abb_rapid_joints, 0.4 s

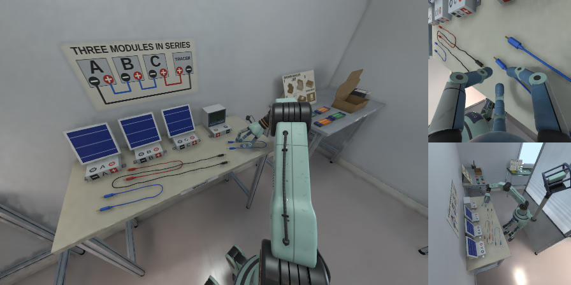R joints 62 46 68 50 86 52, 387 -420 917, 46 54 -71, -46 -54 -70, 30, tips 0 -23 146, 20 12 147, -20 12 147. Torso joints 183. Base. Camera 38 149 1443, 54 -55 -63, -71 -70 0
MoveAbsJ [62.2,46.2,68.2,50.0,86.0,51.6], vmax, fine, tool0;
g_MoveTo 30.1;
Set_thumb [0.0,-23.1,146.5];
Set_index [19.8,11.5,147.0];
Set_middle [-20.0,11.6,146.6];
Set_torso [183.3];
Set_base [0.0,0.0,0.0];

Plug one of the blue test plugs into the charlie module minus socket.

MoveAbsJ [61.8,46.5,68.6,50.4,85.4,51.5], vmax, fine, tool0;
g_MoveTo 30.4;
Set_thumb [0.0,-22.5,147.0];
Set_index [20.1,11.7,147.1];
Set_middle [-20.0,11.7,147.1];
